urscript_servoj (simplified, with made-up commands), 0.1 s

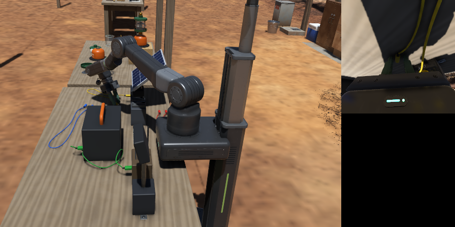R joints 52 84 33 -6 91 168, 374 -548 17, -37 30 -88, -62 -78 0, 29. Torso joints 540. Base. Camera 306 1271 864, -13 -88 -45, -99 12 6
servoj([0.9080, 1.4666, 0.5686, -0.1099, 1.5864, 2.9305])
rq_move(189)
set_torso([0.540])
set_base([0.000, 0.000, 0.0000])

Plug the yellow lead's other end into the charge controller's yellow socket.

rq_move(244)
set_base([0.000, 0.000, -0.0006])
